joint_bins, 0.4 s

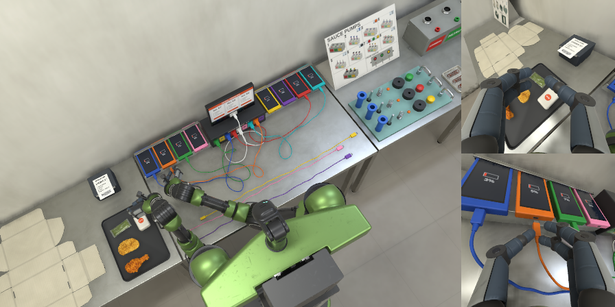R joints -45 35 74 -13 -59 107, 680 203 822, 84 -24 -49, -4 -92 39, 8, tips 0 -13 146, 12 18 146, -12 7 142. L joints 14 18 142 2 -105 98, 527 415 1002, 43 74 -52, 73 -62 -28, 20, tips 0 19 145, 12 -18 146, -12 -17 146. Torso joints 434. Base. Camera -215 157 2608, 42 -13 -90, -47 -88 -10

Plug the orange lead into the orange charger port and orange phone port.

130 130 125 133 129 126 0 128 128 128 128 128 128 128 128 128 128 128 128 128 128 128 40 128 128 128 128 128 128 128 128 128 128 128 128 128
